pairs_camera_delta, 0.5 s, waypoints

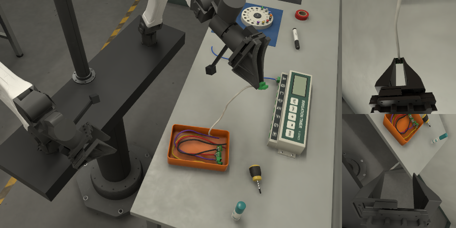R -185 89 971, 65 51 57, 40 42 -82, 75. L 220 -77 819, 61 75 -25, 68 -34 66, 19. Camera 966, 2 -60 -80

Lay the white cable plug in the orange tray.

R: position x=+0 y=+0 z=+0 rotation rx=+0.0 ry=+0.0 rz=-0.1 | L: position x=-8 y=+49 z=+56 rotation rx=+2.7 ry=-13.4 rz=+1.7 grip=-10
